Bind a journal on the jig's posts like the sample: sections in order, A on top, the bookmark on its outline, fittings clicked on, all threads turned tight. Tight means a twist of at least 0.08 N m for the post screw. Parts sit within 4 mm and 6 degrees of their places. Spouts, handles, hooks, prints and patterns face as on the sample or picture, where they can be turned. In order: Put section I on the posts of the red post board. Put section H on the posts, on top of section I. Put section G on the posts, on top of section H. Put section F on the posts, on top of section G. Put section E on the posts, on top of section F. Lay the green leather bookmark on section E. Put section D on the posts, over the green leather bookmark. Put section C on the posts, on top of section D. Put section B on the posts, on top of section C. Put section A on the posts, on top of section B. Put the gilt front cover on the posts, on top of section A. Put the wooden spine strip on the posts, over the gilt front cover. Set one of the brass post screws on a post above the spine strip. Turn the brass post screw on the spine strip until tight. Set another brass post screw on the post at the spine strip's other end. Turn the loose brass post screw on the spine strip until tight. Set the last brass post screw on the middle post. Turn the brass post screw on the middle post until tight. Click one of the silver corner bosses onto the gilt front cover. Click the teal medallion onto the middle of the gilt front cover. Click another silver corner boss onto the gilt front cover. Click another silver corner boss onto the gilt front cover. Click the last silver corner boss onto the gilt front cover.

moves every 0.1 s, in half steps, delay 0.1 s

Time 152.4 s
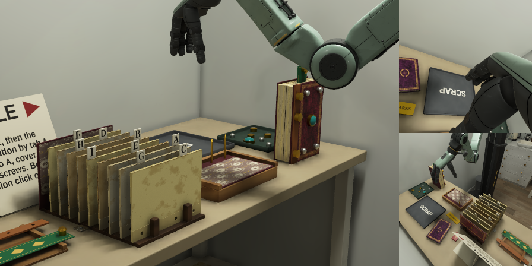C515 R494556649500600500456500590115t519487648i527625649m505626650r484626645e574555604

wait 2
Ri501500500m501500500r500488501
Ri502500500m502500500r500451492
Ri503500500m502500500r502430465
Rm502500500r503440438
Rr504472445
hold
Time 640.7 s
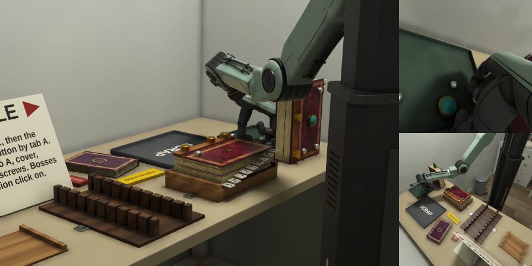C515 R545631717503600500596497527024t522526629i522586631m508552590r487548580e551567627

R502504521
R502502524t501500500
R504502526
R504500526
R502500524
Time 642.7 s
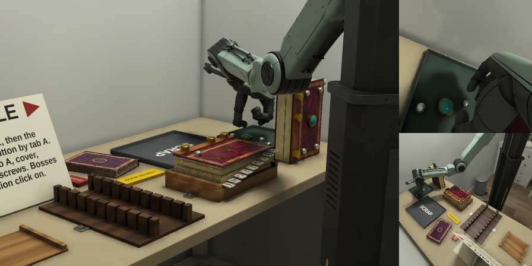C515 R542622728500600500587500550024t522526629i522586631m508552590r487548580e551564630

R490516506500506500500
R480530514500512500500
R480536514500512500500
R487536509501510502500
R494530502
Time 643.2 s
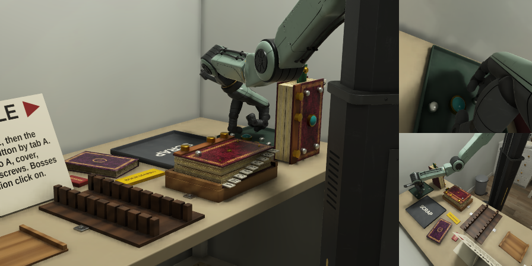C515 R538629731500600500590500543024t522526629i522586631m508552590r487548580e547558636

R500522500
R500512500500500500500
R500504500
hold
hold
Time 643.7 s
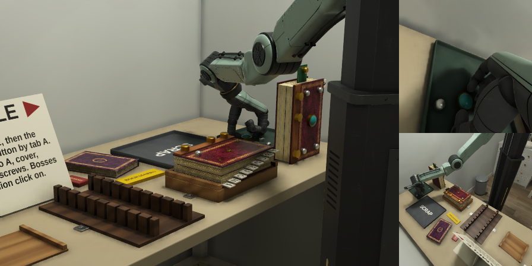C515 R538633731499600500591501542024t522526628i522586631m508552590r487548580e546555638

Rt500503500i500496500
Rt500505500i500495500
Ri501495500
R500500500i501495500
Rt500502500i501495500
Rt500498500i500499499
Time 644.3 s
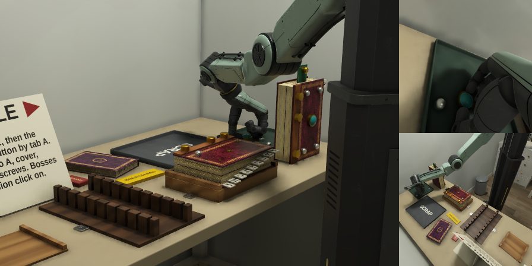C515 R538633731500600500591500542017t522531629i523581631m508552590r487548580e546555638

Rt500502499i500497498m500500497r500500498
Rt501505498i501495497m500499496r500500496
Rt501506498
Rt501507498i501493498m500500496r500500496
Rm500500496r500500497
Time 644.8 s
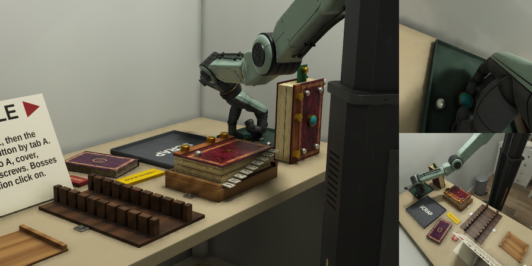C515 R538633731500600500591500542015t522532628i524579630m508551586r487548576e546555638

Rm500500496r500500497
Ri501492498m500500496r500501497
Rm500500496r500501497
hold
Rm500501497r500501497
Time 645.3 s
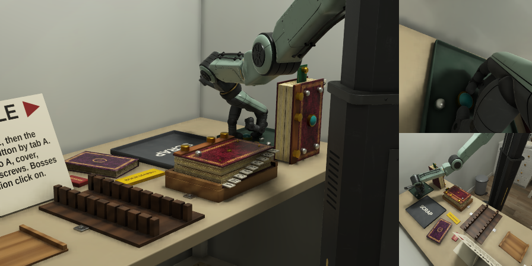C515 R538633731500600500591500542014t523532628i523579631m508552580r487549571e546555638

R500496500
R500486500
R499472496500498500500m500502498r499502499
R495456488500496500500
R492454475498490501500
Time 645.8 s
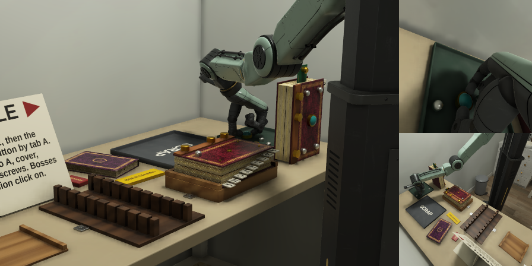C515 R537628730500600500590500543015t523532629i523579631m508554576r486551568e547559635

R487462463497484503500
R487472456497482503500
R486472452497482503500
R482468445495478504500
R478464437495474504500
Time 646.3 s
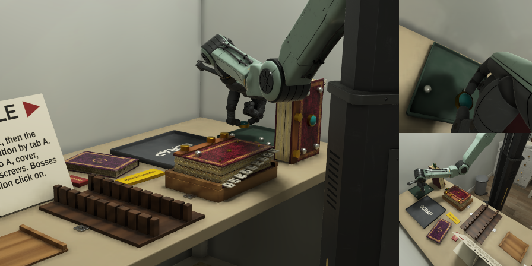C515 R534618719497600498583503556015t523532629i523579631m508554575r486552568e551571621

R476460428495470504500
R475456421493468504500
R476456416494468502500
R476460410497466503500
R481466406498466501500
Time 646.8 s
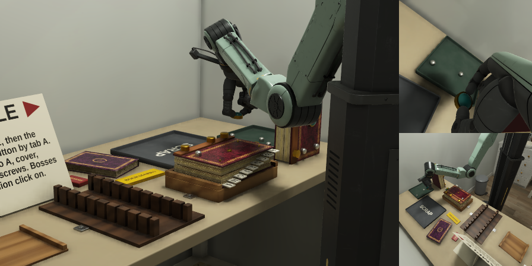C515 R528608700496600494565508575015t523532629i523578631m508554575r486552568e554580609

R484470404500468500500
R487476401503470500500
R491482400504470499500
R494490397506470498500
R494498397506470498500
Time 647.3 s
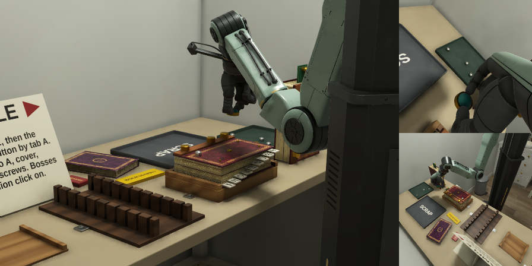C515 R524600671498600497537504593015t523532629i523578631m508554575r486552568e564590584

R496506399503470497500
R497514400502470499500
R498522402500470500500
R498526408500472500500
R499524425497476500500
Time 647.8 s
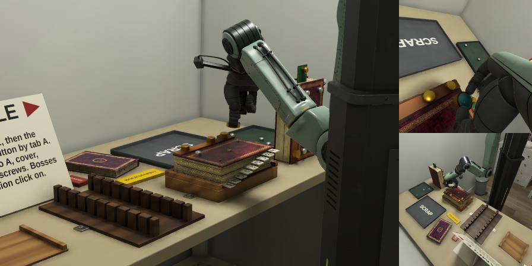C515 R523603643500600501510499599015t523532629i523578631m508554575r486552568e581592564

R499518446497482500500
R498512467498490501500
R498506486498496501500
hold
hold
